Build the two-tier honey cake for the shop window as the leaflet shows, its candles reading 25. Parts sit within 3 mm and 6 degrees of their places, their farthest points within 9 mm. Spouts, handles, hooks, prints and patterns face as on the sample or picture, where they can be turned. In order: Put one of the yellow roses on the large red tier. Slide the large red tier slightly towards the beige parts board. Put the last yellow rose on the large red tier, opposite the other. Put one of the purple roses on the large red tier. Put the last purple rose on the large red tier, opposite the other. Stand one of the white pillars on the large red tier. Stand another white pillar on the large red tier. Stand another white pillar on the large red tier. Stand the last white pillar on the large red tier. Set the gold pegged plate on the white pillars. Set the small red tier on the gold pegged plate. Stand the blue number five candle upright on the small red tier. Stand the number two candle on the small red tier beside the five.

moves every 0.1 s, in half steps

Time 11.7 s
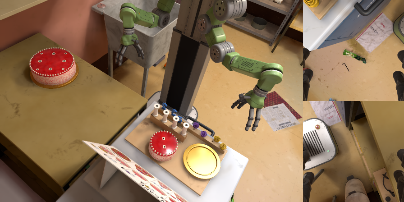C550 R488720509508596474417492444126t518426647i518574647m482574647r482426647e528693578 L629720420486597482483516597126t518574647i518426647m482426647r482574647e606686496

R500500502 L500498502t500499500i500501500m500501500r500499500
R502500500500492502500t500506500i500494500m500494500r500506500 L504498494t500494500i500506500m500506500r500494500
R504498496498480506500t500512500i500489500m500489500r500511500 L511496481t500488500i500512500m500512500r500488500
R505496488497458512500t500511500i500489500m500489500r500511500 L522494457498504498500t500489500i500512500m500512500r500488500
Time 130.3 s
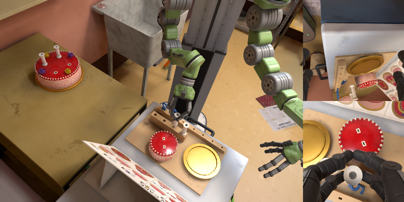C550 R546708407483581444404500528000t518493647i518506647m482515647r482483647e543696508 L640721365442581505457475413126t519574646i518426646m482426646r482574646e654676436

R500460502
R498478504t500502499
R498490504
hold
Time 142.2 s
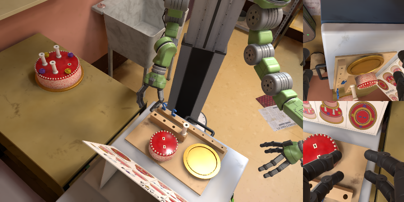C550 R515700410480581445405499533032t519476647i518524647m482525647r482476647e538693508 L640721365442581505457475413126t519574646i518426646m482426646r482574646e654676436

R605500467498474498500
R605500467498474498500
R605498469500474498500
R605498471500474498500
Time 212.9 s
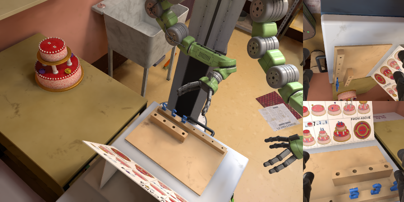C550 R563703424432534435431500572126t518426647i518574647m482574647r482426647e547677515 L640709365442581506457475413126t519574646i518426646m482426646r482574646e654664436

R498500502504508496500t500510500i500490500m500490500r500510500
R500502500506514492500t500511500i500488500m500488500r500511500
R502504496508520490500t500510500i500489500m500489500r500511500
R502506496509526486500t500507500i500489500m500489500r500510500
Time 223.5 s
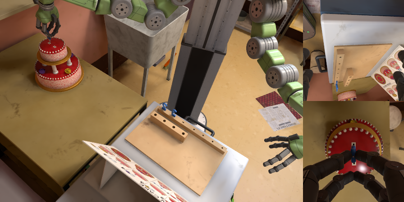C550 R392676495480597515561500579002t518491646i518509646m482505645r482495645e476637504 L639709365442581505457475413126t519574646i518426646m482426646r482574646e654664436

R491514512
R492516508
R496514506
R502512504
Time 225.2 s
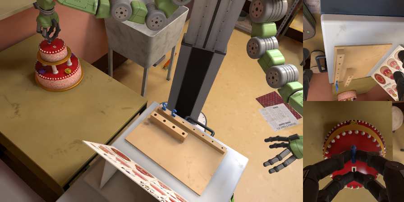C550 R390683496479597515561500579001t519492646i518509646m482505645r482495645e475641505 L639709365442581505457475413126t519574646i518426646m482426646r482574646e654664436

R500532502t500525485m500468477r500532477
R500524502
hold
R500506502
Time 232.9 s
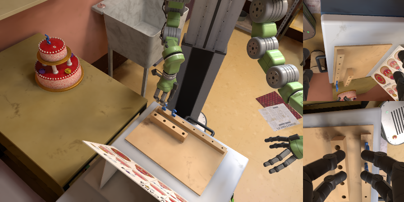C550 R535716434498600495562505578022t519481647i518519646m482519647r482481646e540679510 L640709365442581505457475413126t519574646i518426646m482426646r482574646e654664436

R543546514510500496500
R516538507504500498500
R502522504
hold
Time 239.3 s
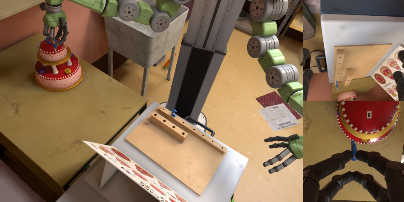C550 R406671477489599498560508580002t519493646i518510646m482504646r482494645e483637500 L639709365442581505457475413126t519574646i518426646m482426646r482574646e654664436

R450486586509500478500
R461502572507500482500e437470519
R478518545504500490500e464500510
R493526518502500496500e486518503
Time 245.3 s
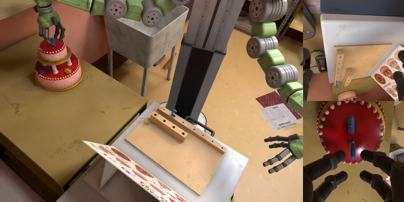C550 R398682490501600503560497580022t519481647i518519647m482518647r482482646e470638505 L639709365442581505457475413126t519574646i518426646m482426646r482574646e654664436

hold
hold
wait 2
R504498500
R506498500
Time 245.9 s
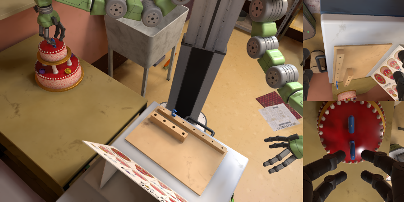C550 R398682490501600503560497580022t519481646i518519646m482519647r482481646e470638505 L639709365442581505457475413126t519574646i518426646m482426646r482574646e654664436

hold
hold
hold
R502486502
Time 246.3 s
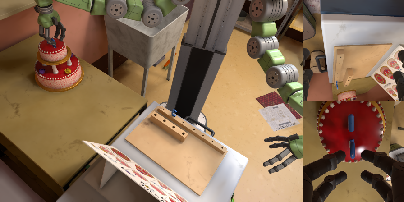C550 R398682490501600503560497580022t519481646i518519646m482519647r482481646e470638505 L639709365442581505457475413126t519574646i518426646m482426646r482574646e654664436

R506472502500500502500
R518456499502500508500
R536454494503500514500t500497500i500503500m500503500r500497500
R556466490505500522500t500491500i500508500m500509500r500491500
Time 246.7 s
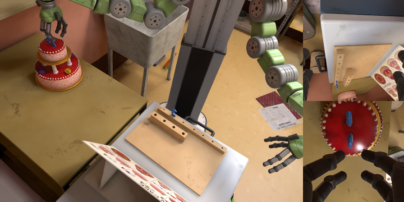C550 R402673489494600504560500580025t519480646i518521646m482520647r482480646e475637505 L639709365442581505457475413126t519574646i518426646m482426646r482574646e654664436

R571482485507500530500t500486500i500513500m500514500r500486500e596548492
R579492482509500534500t500483500i500517500m500517500r500483500
R579494482509500534500t500484500i500517500m500517500r500483500
R577496483509502532500
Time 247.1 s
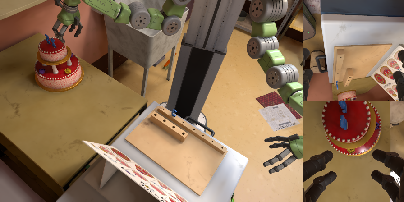C550 R417671486469595510559511580062t519460647i518539647m482539647r482462647e496649504 L639709365442581505457475413126t519574646i518426646m482426646r482574646e654664436

R575496483509502532500
R567498485507500530500
R560498489507500526500
R546500492505500518500
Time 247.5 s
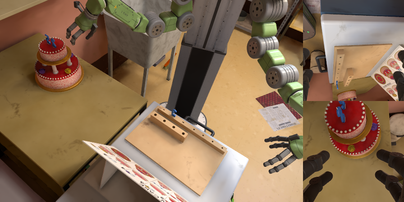C550 R430670483450586514556519581069t519457647i518542647m482543647r482458646e514660506 L639709365442581505457475413126t519574646i518426646m482426646r482574646e654664436

R530500495502500510500
R514502499502500504500
hold
hold
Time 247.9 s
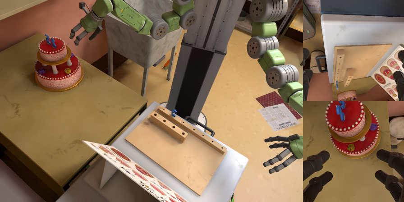C550 R433670482448584515555520581069t519457647i518543647m482543647r482458646e518663506 L639709365442581505457475413126t519574646i518426646m482426646r482574646e654664436

hold
hold
hold
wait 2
R498500504
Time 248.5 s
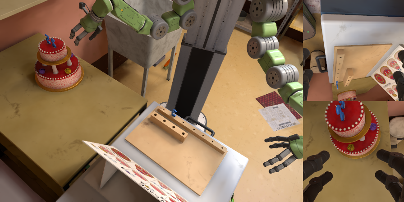C550 R433670482448584515555519581069t519457647i518543647m482543647r482458646e518663506 L639709365442581505457475413126t519574646i518426646m482426646r482574646e654664436

Re477538485
hold
hold
R488504505t500495500i500506500m500505500r500494500e486512493 Le500498498
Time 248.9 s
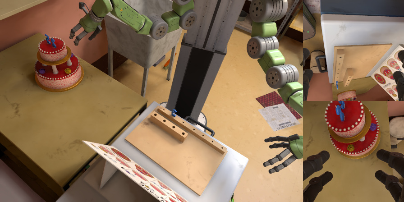C550 R433670482448584515555519581070t519457647i518543647m482543647r482457646e518663506 L639709365442581505457475413126t519574646i518426646m482426646r482574646e654664436

R472508509t500489500i500511500m500511500r500489500
R455512514t500484500i500516500m500516500r500484500
R445516518t500484500i500518500m500518500r500482500
R441516519504498500500t500485500i500518500m500518499r500482500
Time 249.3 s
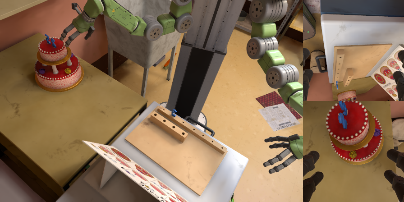C550 R423673485448584516555519581106t519439647i518561647m482561647r482439647e512665505 L639709365442581505457475413126t519574646i518426646m482426646r482574646e654664436

R443514519508496498500t500488501i500516500m500516499r500484500
R445512516510494496500t500492501
R449510514514492493500t500492500
R456506512516490491500t500496499
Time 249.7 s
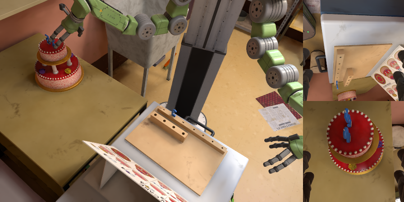C550 R412676488451585521552509585126t519426647i518574647m482574646r482426647e503663503 L639709365442581505457475413126t519574646i518426646m482426646r482574646e654664436

R462504510516490491500
R468504509516490491500
R470502509516490491500
R472502507516490491500
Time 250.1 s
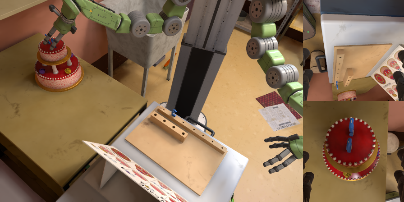C550 R405677489456585527546495589126t519426647i518574647m482574646r482426647e496658501 L639709365442581505457475413126t519574646i518426646m482426646r482574646e654664436

R474500505516490493500
R474502507518490493500
R474502507518490491500
R474504507516490491500
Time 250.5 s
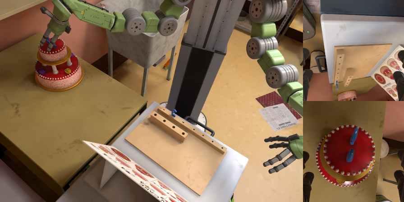C550 R399678490459584535539481590126t519426647i518574647m482574646r482426647e491654498 L639709365442581505457475413126t519574646i518426646m482426646r482574646e654664436

R474508507516490491500
R476516507514490491500
R478522507512492493500
R486532509508494498500
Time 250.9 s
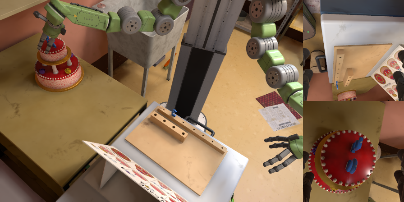C550 R394682491462583541532470590126t519426647i518574647m482574646r482426647e486651496 L639709365442581505457475413126t519574646i518426646m482426646r482574646e654664436

R494538508504496500500
R500542508502498500500
R502540506
R504538506
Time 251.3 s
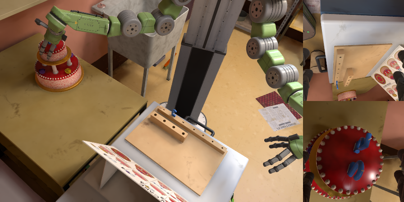C550 R393690492461582542531469590126t519426647i518574647m482574646r482426647e486656497 L639709365442581505457475413126t519574646i518426646m482426646r482574646e654664436

R502530504
R502518504
hold
hold
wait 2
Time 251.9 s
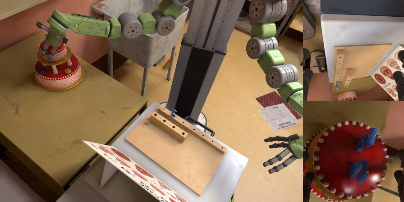C550 R393694493461582542531469590126t519426647i518574647m482574646r482426647e487658497 L639709365442581505457475413126t519574646i518426646m482426646r482574646e654664436

hold
R502498500
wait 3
R504496506
R504496508
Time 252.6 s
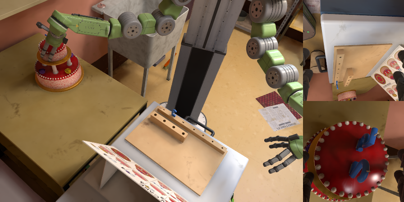C550 R394694493461582542531469590126t519426647i518574647m482574646r482426647e487658497 L639709365442581505457475413126t519574646i518426646m482426646r482574646e654664436

R502498510
R502500510
R502500510
R504498510
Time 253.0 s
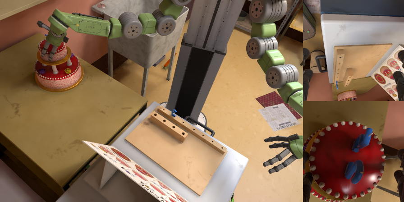C550 R394694495461582542531469590126t519426647i518574647m482574646r482426647e488659498 L639709365442581505457475413126t519574646i518426646m482426646r482574646e654664436

hold
R502498504
Rt500501500
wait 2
R502498504t499501501
Rt499502501
R502498504
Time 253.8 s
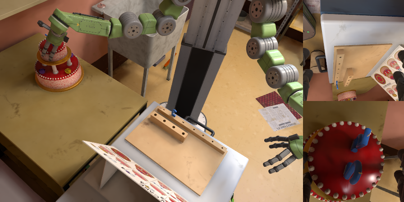C550 R394694495461582542531469590126t518425646i518574647m482574646r482426647e488659499 L639709365442581505457475413126t519574646i518426646m482426646r482574646e654664436

R502498504
hold
hold
R500494494
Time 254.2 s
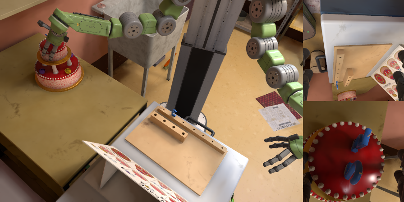C550 R394694495461582542531469590126t518426647i518574647m482574646r482426647e488659499 L639709365442581505457475413126t519574646i518426646m482426646r482574646e654664436

R499484484
R499462484t501501500
R504440490t501499500e489476488 Le500498498
R522422491496500502500
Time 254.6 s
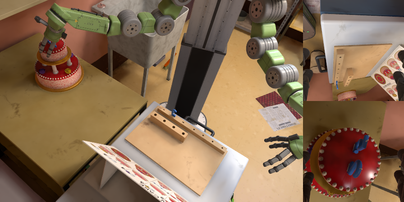C550 R394685492461582541531469590126t519427647i518574647m482574646r482426647e486655497 L639709365442581505457475413126t519574646i518426646m482426646r482574646e654664436

R543422486490500504500
R573444481484498507500
R597470476480498509500
R609486475478498511500
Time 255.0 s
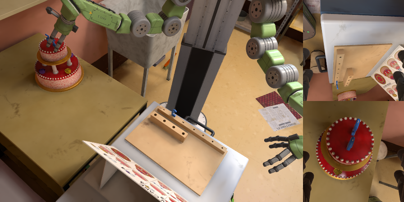C550 R410675487455584531531482593126t519426647i518574647m482574646r482426647e497656499 L639709365442581505457475413126t519574646i518426646m482426646r482574646e654664436

R609488475478498511500
R601490476480498509500
R587492478484498507500
R563496485488498505500
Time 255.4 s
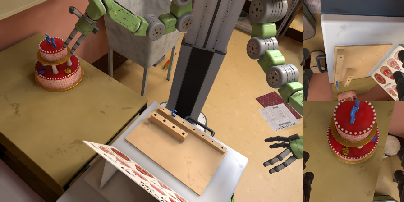C550 R429672482448583519529497596126t519426647i518574647m482574646r482426647e514663504 L640709365442581505457475413126t519574646i518426646m482426646r482574646e654664436

R542498492490500502500
R522500497
hold
hold
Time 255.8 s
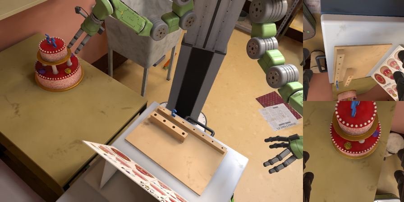C550 R433672481447584516530500596126t519426647i518574647m482574646r482426647e518664506 L639709365442581505457475413126t519574646i518426646m482426646r482574646e654664436

hold
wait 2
R500500502
R498502502
hold
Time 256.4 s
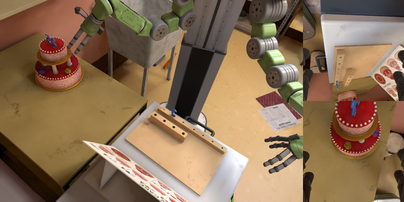C550 R433673481448584516530500596126t519426647i518574647m482574646r482426647e518664506 L639709365442581505457475413126t519574646i518426646m482426646r482574646e654664436

hold
R500498504
hold
hold
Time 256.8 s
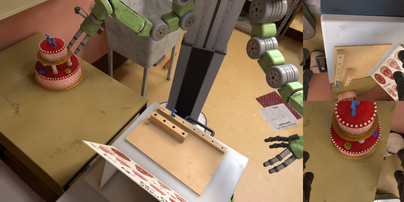C550 R433672481448584516530500596126t519426647i518574647m482574646r482426647e518664506 L639709365442581505457475413126t519574646i518426646m482426646r482574646e654664436

hold
hold
R500500502
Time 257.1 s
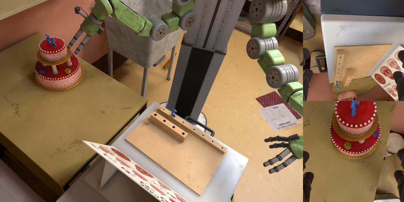C550 R433672481448584516530500596126t519426647i518574647m482574646r482426647e518664506 L639709365442581505457475413126t519574646i518426646m482426646r482574646e654664436

done
